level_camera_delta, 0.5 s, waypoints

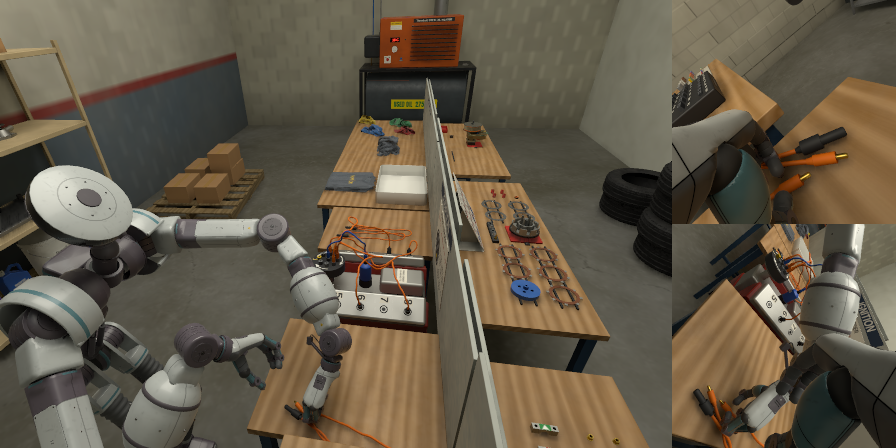R -230 877 647, 46 87 -21, 42 0 91, 49, tips 21 23 153, 34 93 154, 9 93 154. L -107 1134 685, 0 100 0, 43 0 90, 9, tips 24 -37 133, 26 -79 135, 9 -54 93. Base. Camera 1148, -2 52 85, 100 4 0

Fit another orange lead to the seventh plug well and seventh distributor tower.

R500500500499500500500t500500500i500500500m500500500 L497520500500500500501t500501500i500499500m500500500 B500500500
